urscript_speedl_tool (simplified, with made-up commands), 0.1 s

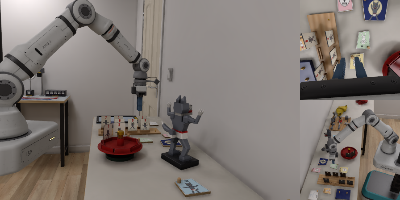R -48 191 1092, 0 100 -1, 23 0 -97, 22. Camera 351, 1 13 99, 100 -5 0

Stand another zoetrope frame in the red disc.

speedl(in_tool([0.127, -0.175, 0.054, 0.00, 0.00, 0.00]), a=5)
rq_move(204)
